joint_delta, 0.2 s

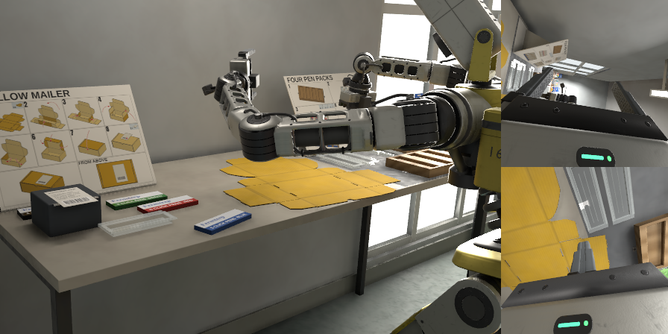R joints 99 36 -93 74 -88 90 46, 559 -219 136, 11 -1 -99, -14 -99 0, 0. L joints 76 46 -65 77 -22 28 16, 641 140 316, 56 -82 12, -3 12 99, 110. Torso joints 306. Base. Camera -579 1168 474, 74 -63 -26, -64 -77 4

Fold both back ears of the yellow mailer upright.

R501500500500501501500500 L549452440442368624507500 T499
